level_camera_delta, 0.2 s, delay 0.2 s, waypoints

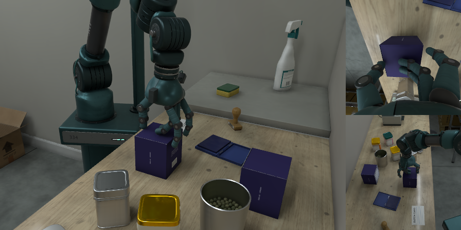R -22 346 689, -7 100 3, 90 8 -44, 32, tips 0 -54 144, 35 57 147, 12 -4 140, -12 -3 140, -35 57 147. Camera 462, 1 40 91, 100 -2 0

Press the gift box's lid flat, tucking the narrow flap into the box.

R500501500500499499505t500502500i500500500m500506501r500508502l500500500
